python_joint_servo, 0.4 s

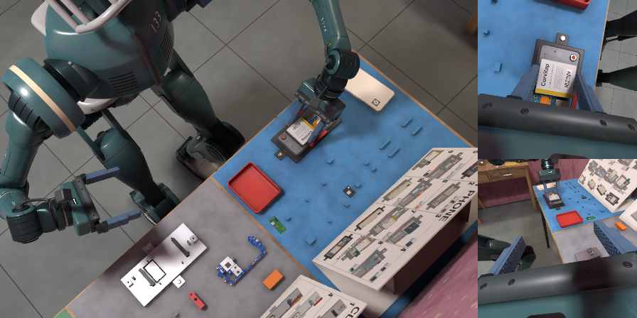R joints -13 32 43 139 -66 89 -49, 287 -232 201, 34 88 -32, 94 -30 18, 110. L joints 49 58 -54 104 -81 76 -57, 430 195 42, -4 -56 -83, -100 6 1, 57. Torso joints 330. Base. Camera 791 -321 1400, -29 24 -93, 73 68 -5
right.servo_j([-0.230, 0.567, 0.755, 2.424, -1.153, 1.559, -0.853])
right.gripper.move(0.110)
left.servo_j([0.859, 1.008, -0.937, 1.813, -1.419, 1.327, -1.001])
left.gripper.move(0.057)
torso.move(0.330)
base.move(0.000, 0.000, 0.000)

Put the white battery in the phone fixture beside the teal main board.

left.servo_j([0.851, 1.006, -0.940, 1.809, -1.424, 1.320, -1.007])
left.gripper.move(0.052)
